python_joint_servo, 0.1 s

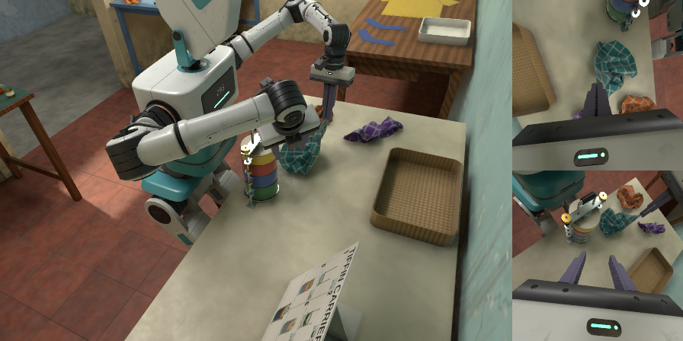R joints 130 48 -111 88 -35 89 -91, 427 -168 292, -16 50 -85, 78 60 21, 56. L joints 123 42 -109 101 119 -84 -43, 444 170 189, -1 -12 -99, -99 13 -1, 2. Torso joints 286. Base. Camera 661 -837 855, -33 67 -66, 92 39 -6
right.servo_j([2.275, 0.839, -1.944, 1.533, -0.609, 1.557, -1.584])
right.gripper.move(0.056)
left.servo_j([2.155, 0.730, -1.908, 1.756, 2.076, -1.475, -0.754])
left.gripper.move(0.002)
torso.move(0.286)
base.move(0.000, 0.000, 0.000)

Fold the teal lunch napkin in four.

right.servo_j([2.244, 0.873, -1.950, 1.552, -0.582, 1.486, -1.521])
left.servo_j([2.169, 0.709, -1.862, 1.651, 2.135, -1.534, -0.787])
left.gripper.move(0.000)
